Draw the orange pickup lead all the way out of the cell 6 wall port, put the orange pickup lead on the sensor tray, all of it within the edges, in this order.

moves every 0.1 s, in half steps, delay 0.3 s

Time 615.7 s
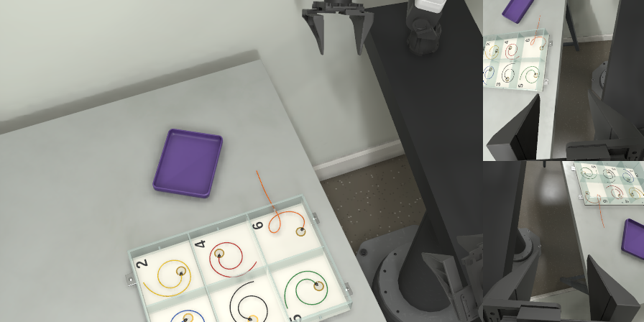C558 R544766481496573432401487492075 L576757370453578543582520554075

hold
R493498490504494506500
R483494475510488518496
R471496447516474527500
R461502421523462537486
R456508397529450544500
R454512383532442547490
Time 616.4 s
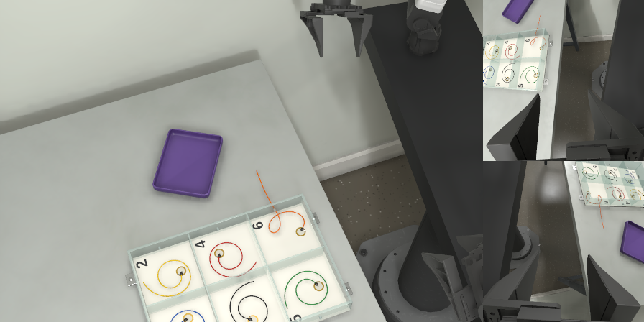C558 R543766479496575434402484487071 L576757370453578543582520554075

R454514374533438550500
R454512368533436554490
R455514366534434557500
R455518366534434557490
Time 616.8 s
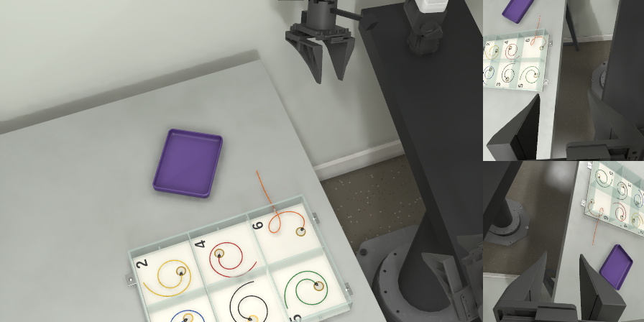C558 R537768462495583445417466456051 L576757370453578543582520554075

R455524366535434555500
R454530368535434555490
R456532368535436555500
R455534370535436555497
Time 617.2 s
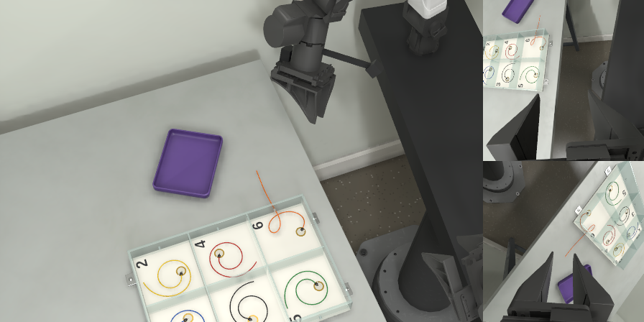C558 R529770441485590459453457423031 L576757370453578543582520554075

R457542371535434555500
R457552376535434553500
R461560392534440550500
R464562414530446544500
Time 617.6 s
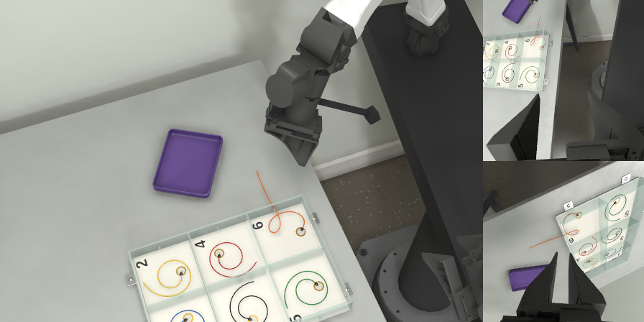C558 R522775419469590469498467406018 L576757370453578543582520554075

R469558438525456537500
R476552461518466528500
R485538476512478518500
R491522485507488510500
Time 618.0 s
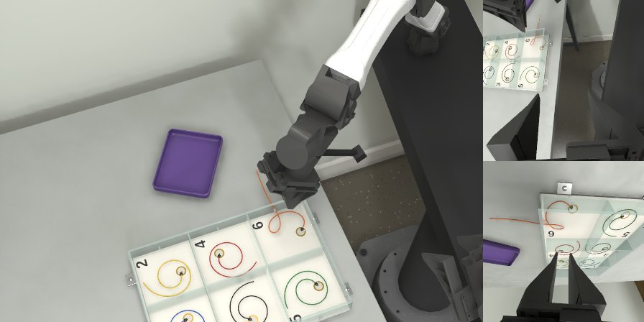C558 R515784403455585472537490408018 L576757370453578543582520554075

R495512491
hold
hold
R495520498
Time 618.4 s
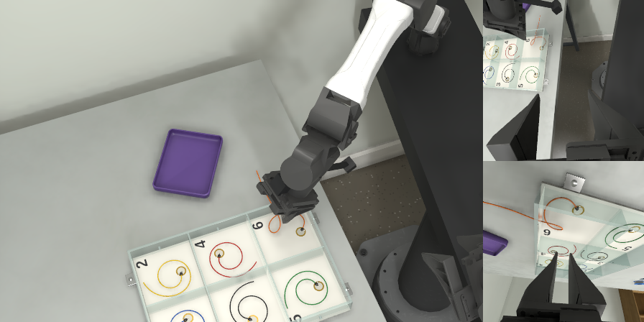C558 R513789400450582472549500413018 L576757370453578543582520554075

R493542501502498496500
R489562504
R490576507503498493500
R489580510
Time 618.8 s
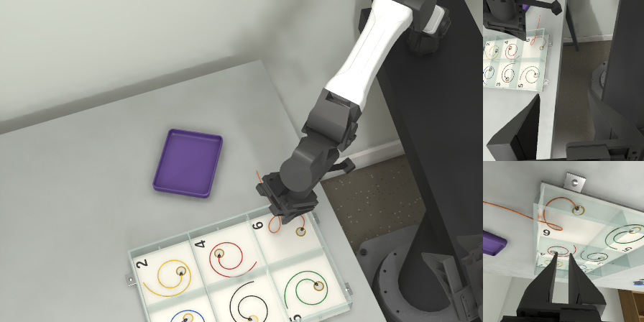C558 R512790400450582472549500413018 L576757370453578543582520554075

R491574511
R495562511
R497548507
R500534504
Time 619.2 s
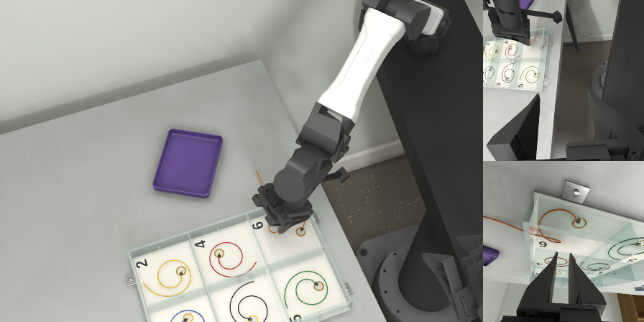C558 R510799399452583471550499413018 L576757370453578543582520554075

R500526504
R501522507502500496500
R501520507502500496482
hold
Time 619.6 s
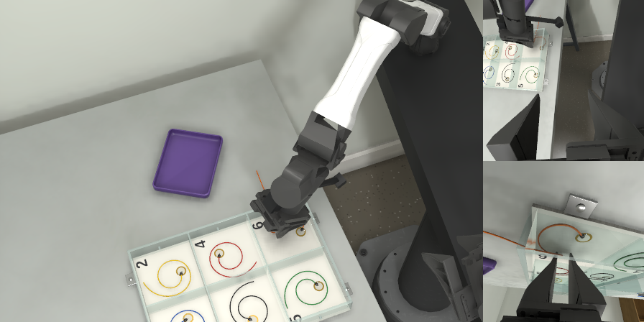C558 R510804400452583472549499413018 L576757370453578543582520554075

hold
hold
R505502494502500501500
R509482480503502503500
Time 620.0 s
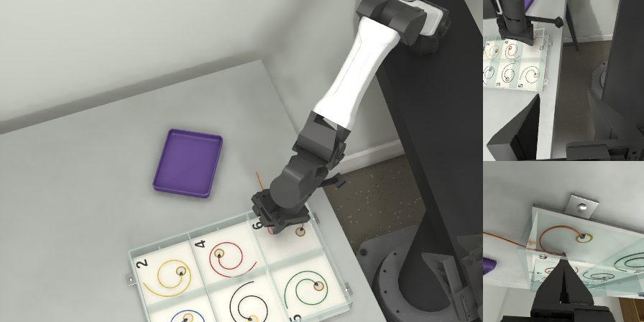C558 R510804400452583472549499413000 L576757370453578543582520554075

R510450467499502506500
R514418454493502510500
R518406449491500511500
R522400455491500511500
R521388459490500513500
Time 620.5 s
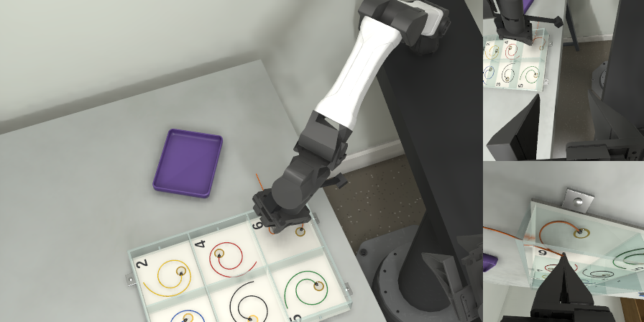C558 R511801398451583473549500413000 L576757370453578543582520554075

R518376460489502515500
R514370469487502514500
R510368483487502514500
R501366503490500513500
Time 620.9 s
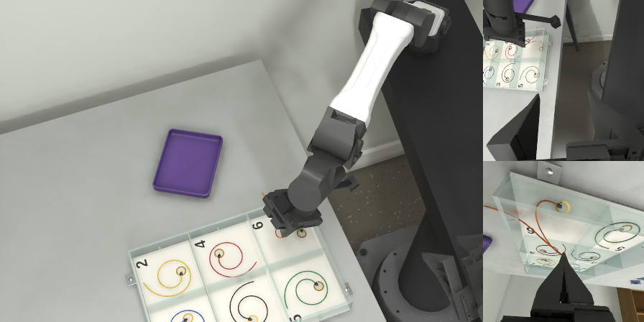C558 R514790391447580470549500413000 L576757370453578543582520554075

R492370518492500512500
R488380527495498511500
R484396535495498506500
R480416539496500505500
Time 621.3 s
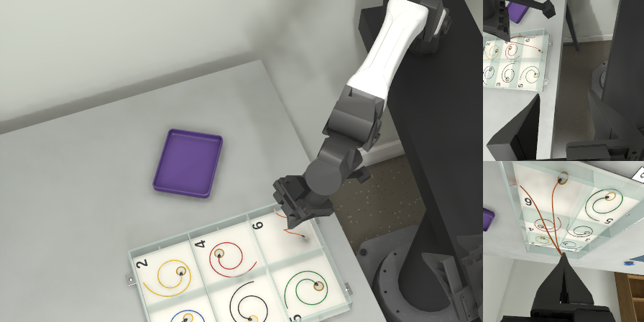C558 R515772388442574467548499412000 L576757370453578543582520554075

R480432535
R485450524
hold
hold
